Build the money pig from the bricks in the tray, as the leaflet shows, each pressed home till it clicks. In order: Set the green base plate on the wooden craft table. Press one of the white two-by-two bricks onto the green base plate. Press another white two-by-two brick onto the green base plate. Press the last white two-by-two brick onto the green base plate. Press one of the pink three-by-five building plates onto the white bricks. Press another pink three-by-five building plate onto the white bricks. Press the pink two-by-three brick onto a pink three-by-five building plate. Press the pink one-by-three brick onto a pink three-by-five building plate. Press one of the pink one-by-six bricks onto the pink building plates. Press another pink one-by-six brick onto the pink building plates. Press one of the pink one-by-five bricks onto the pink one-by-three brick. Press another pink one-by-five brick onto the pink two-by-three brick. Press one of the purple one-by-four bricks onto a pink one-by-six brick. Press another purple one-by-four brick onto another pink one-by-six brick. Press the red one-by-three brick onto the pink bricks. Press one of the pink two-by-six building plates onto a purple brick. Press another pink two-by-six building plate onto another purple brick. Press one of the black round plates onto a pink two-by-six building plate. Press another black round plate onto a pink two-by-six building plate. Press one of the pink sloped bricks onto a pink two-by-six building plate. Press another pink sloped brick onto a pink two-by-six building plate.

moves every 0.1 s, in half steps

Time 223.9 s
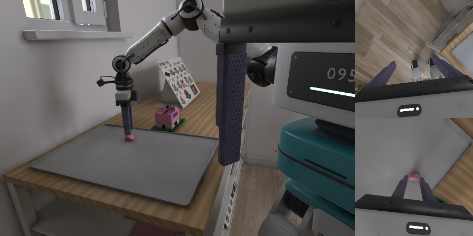C520 R449591456499600500498499600042e515485457 L524538292500600500452500587128e581496249

R501500498500516496500
hold
hold
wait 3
R501500503
hold
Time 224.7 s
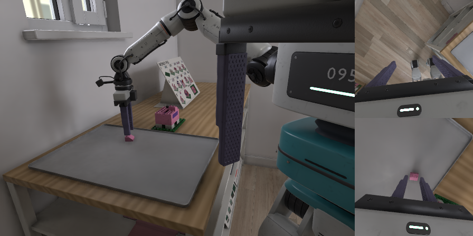C520 R450591455500600500503500600042e514485456 L524538292500600500451500587128e581496249

hold
hold
R499512497
R499524497
R500528500
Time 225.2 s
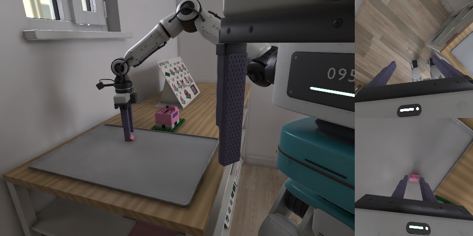C520 R450595455500600500503500600042e513487456 L524538292500600500451500587128e581496249

R500524500
R500518500
R500510500
R500504500
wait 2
R500500500500500500460
R500500500500500500460
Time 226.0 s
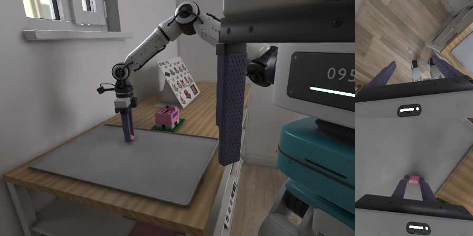C520 R450598455500600500503500600042e512489456 L524538292500600500451500587128e581496249

R500500500500500500460
hold
R500500500500500500461
hold
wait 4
R509490512500488500500
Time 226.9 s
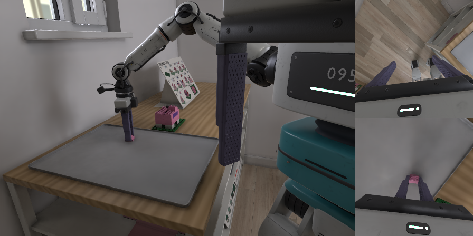C520 R450598455500600500503500600031e512489456 L524538292500600500451500587128e581496249

R519478527500474500500
R529466538500464500500e540482528
R536458546500456500500e547480530
R541450554501454498500e554480534
R546448561501454498500e558480531
